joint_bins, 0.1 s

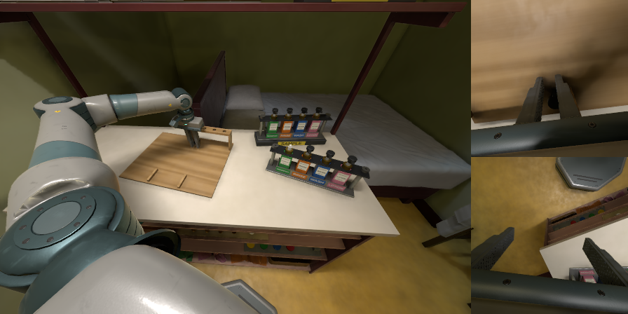R joints 117 58 -92 127 -66 98 -109, 438 -282 258, 0 0 -100, 0 100 0, 128. L joints 84 79 -91 99 -96 79 -139, 531 579 27, 8 3 -100, -34 94 0, 22. Torso joints 688. Base. Head 34 44. Camera 122 47 557, 59 40 -70, 56 -83 0

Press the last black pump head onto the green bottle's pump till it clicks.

128 128 128 128 128 128 128 255 127 130 128 131 123 122 130 43 128 128 128 128 128 128
